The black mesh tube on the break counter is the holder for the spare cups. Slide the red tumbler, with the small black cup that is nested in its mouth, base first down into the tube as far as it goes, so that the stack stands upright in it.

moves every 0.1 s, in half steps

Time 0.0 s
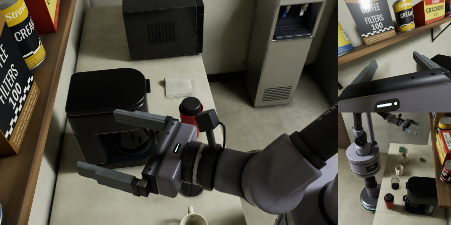C546 R466602330406507535535506593110e591552329

hold
R502502509499500496500
R507506524498500491500
R519514547496500483500
R529526567491500474500
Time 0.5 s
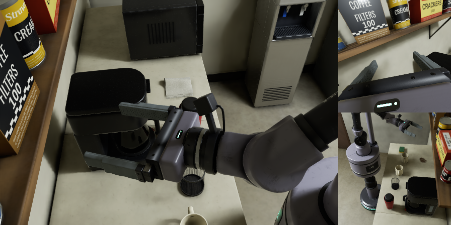C546 R468604338408517534535505593110e596551331

R538538580490500469500
R546546581489500467500
R551552578489498467500
R553558577493496468500
R552562574494496470500
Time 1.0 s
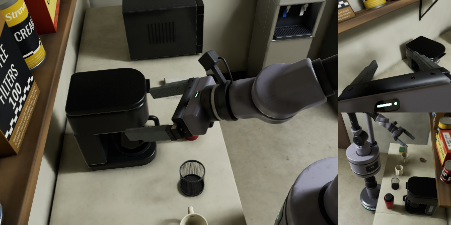C546 R482618360416546528533502594110e610552332

R548566574493496474500
R547570576493496476500
R549574576494498478500
R547574576496498483500
R545574575497498485500
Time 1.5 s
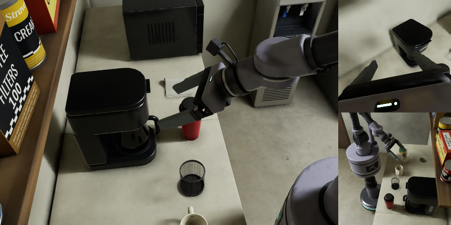C546 R494635380425562521529502596110e605551330

R545570577499498487500
R543568575498498489500
R544568573498500491500
R544568573497500493500
R544568571
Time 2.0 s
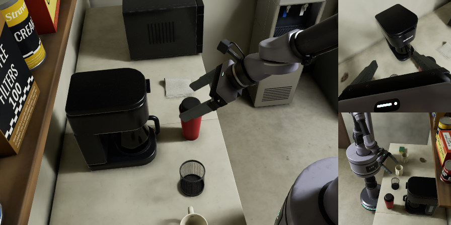C546 R506653401428567517526503597110e592552342

R544568571499500496500
R543570568
R543572568502500500500
R541572566
R540574564502502502500
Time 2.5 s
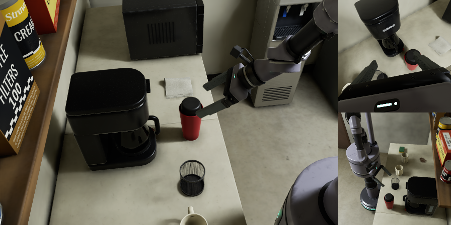C546 R518672420427567516525503597110e585559366

R537578559503500505500
R533578556505500505500
R526572551505500505500
R518562539505500505500
R513550527505500505500
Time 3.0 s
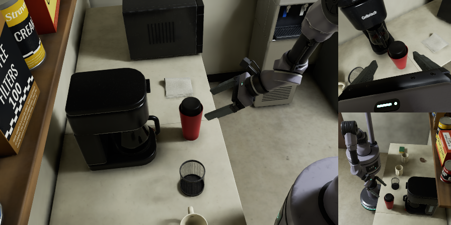C546 R525691434423561518523501597110e585575390

R508536518
R504520509502502500500
hold
R500502500500500500500
hold
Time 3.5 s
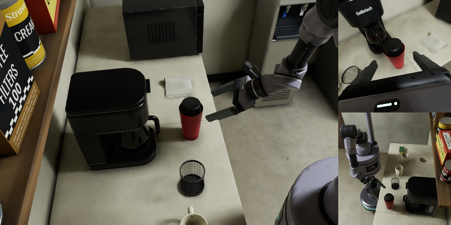C546 R526695436422560519524500597110e585579394

hold
R491506502
R479516504
R463530509
R450540514
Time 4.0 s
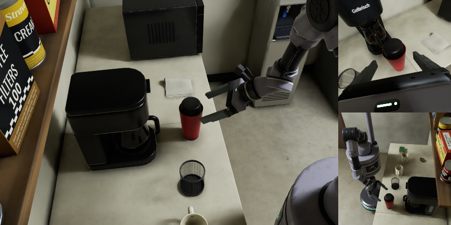C546 R520699437422560518523500597110e582583397

R443544517
R443544517
R450540514
R459532512
R470524508
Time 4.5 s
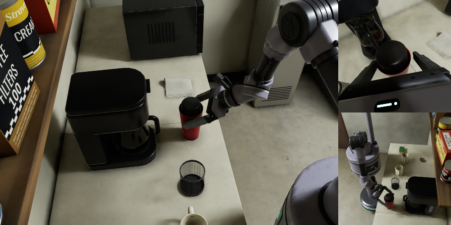C546 R506710441422560518523500597110e571594401

R478516506
R489508502
R498502502
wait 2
R500500500500500500462
hold
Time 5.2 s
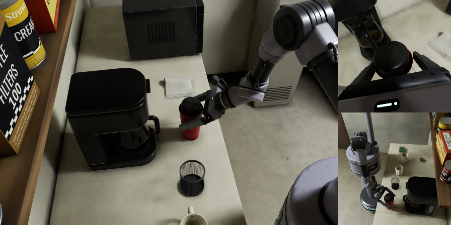C546 R504712441422560519524500597110e569597402

hold
hold
hold
hold
R500498500
R500490500
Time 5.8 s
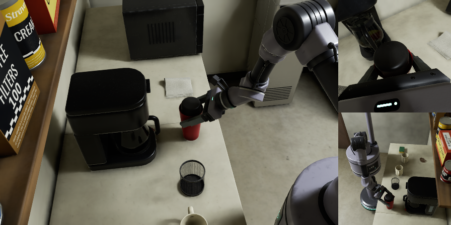C546 R504712441422560519524500597083e569597402

R500480500
R500466500
R500452500
R500440500
R500432500
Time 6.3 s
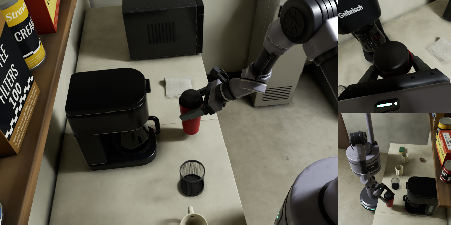C546 R504701442423560519524500597083e571588397

R500434500
R500442500
R498458500
R498474500
R500488502
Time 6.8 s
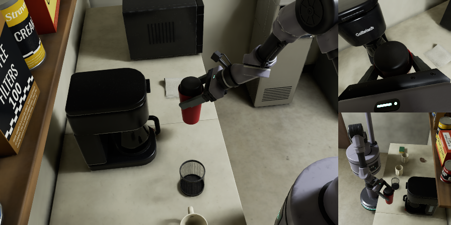C546 R503687441422560519524500597083e574579390

hold
hold
hold
R504494489500498500500
R507490475500496500500
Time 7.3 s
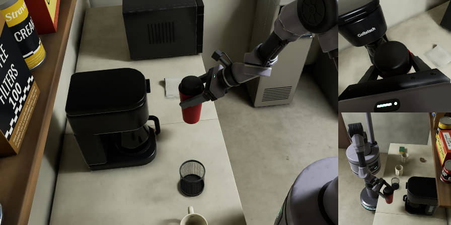C546 R504686440422560518523500597083e574578389

R510484455500492500500
R507478438500486500500
R501474420500482500500
R493472407498480500500
R491470400498480500500
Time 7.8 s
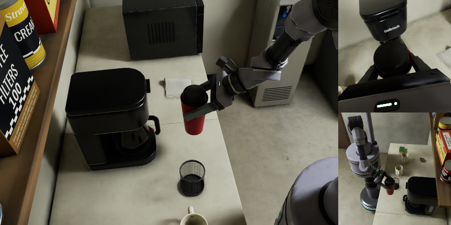C546 R505679419421560508510500600083e577570380

R489472397498478502500
R489474397498478502500
R491478400500478502500
R492496404500478500500
R492516414498478500500
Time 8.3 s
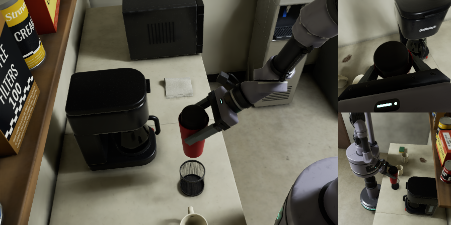C546 R503676392421560493490499600083e577563369

R493528435498482502500
R495532456498488502500
R498528473498492500500
R502520482
R502510492500498500500
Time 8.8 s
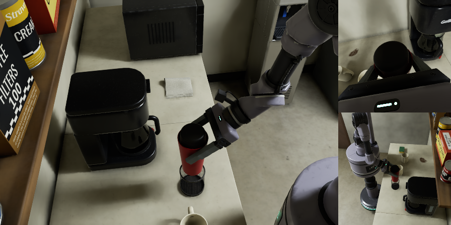C546 R502683383421560485482501598083e571566372

R500502498
hold
hold
R500508500
R500518500
R500524502
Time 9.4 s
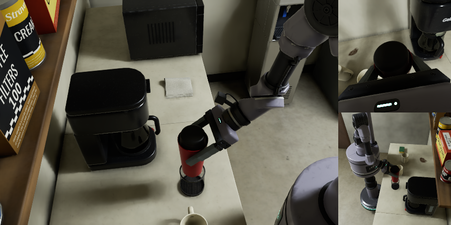C546 R502685383421560485481500598083e570568374

R500528502
R500534498
R500538498500500498500
R500542500
R502544500
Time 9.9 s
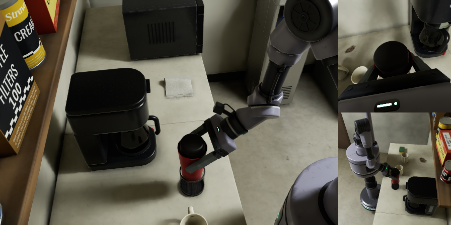C546 R502695383422560485481501598083e564576381

R502538500500500500500
R502530500
R502522500
R500514500
R500506500
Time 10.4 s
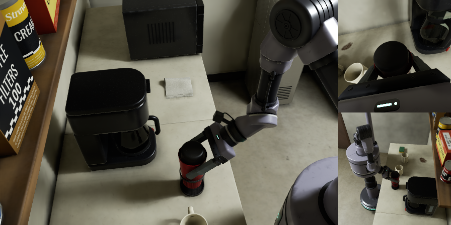C546 R502703383421560485481500598083e561582386

hold
hold
R500500500500500500500
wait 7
R500500500500500500527
hold
hold
hold
hold
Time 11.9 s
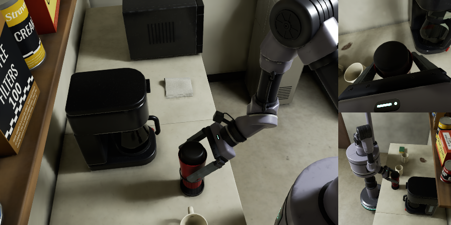C546 R502703383421560485481500598110e561582386

hold
R502498500
R510492502
R522484503
R540468506
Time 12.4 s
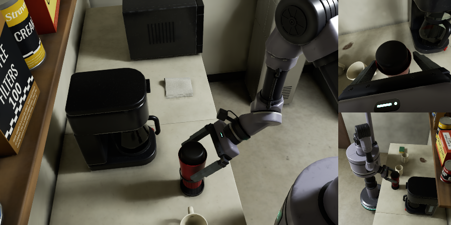C546 R506700384421560485481500598110e564581386

R553450509
R563436511
R565432512
R559434511
R549442508
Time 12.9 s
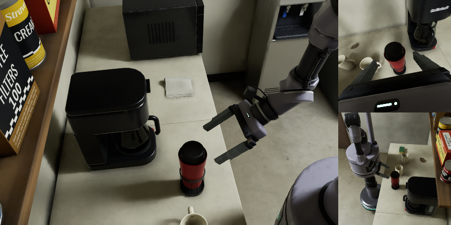C546 R523682387421560485482500598110e582566377

R533458507
R520474504
R508488502
R502496500
hold
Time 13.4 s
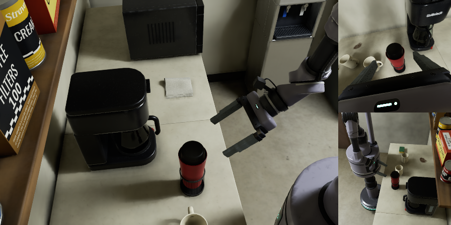C546 R526677388421560485481500598110e588561371

hold
hold
hold
hold
hold
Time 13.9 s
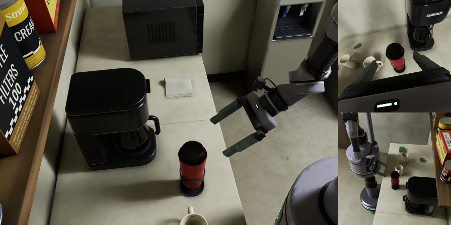C546 R526677388421560485481500598110e588561371

hold
hold
hold
hold
hold
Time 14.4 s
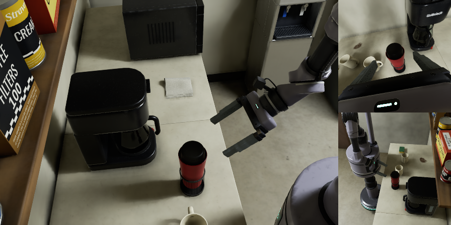C546 R526677388421560485481500598110e588561371

done
